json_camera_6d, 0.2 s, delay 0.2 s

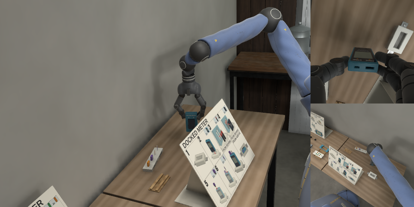R 174 55 1693, 10 91 40, 98 -2 -20, 50, tips 0 -36 176, 15 36 178, -15 37 178. Base. Camera 894, -10 -91 -40
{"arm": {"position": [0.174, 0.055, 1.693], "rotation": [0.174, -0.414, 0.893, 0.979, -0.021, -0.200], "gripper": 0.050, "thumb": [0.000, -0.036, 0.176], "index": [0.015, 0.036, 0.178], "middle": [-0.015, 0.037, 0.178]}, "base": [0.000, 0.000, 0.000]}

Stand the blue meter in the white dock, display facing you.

{"arm": {"position": [0.213, 0.048, 1.695], "rotation": [0.691, -0.357, 0.628, 0.715, 0.212, -0.666], "gripper": 0.035, "thumb": [0.000, -0.012, 0.169], "index": [0.015, 0.017, 0.173], "middle": [-0.015, 0.016, 0.173]}, "base": [0.000, 0.000, 0.000]}
